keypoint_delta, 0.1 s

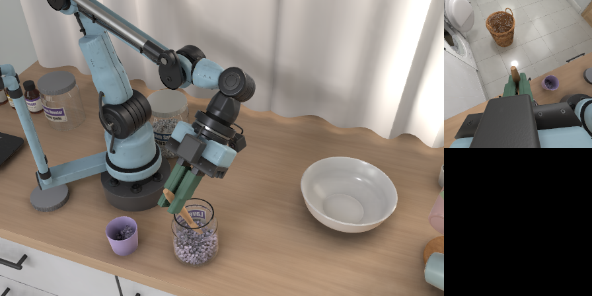R -83 550 492, -49 71 -50, -80 -13 59, 10. Camera 769, 0 66 75, 100 0 0

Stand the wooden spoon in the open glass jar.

R505527512488491500504494489
